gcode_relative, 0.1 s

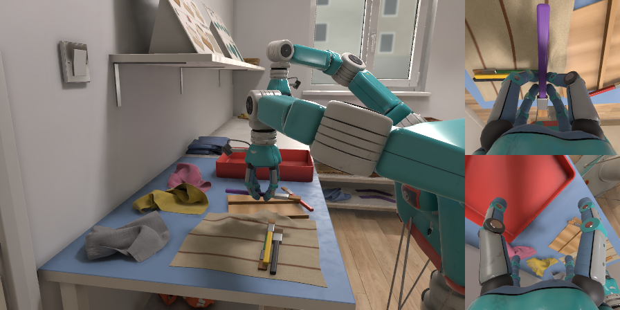R 505 -284 229, 0 0 -100, 0 100 0, 126, tips 0 -73 123, 72 0 123, 0 72 123, -72 0 123. L 520 89 89, -1 0 -100, 67 -75 0, 16, tips 0 15 122, 15 0 122, 0 -15 122, -14 0 123. Base. Camera 464 825 371, 17 -95 -24, -98 -18 0

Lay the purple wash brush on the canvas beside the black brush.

T2 G91 G1 X-2.1 Y4.2 Z-0.5 A0.0 B0.0 C-4.1 S1.5
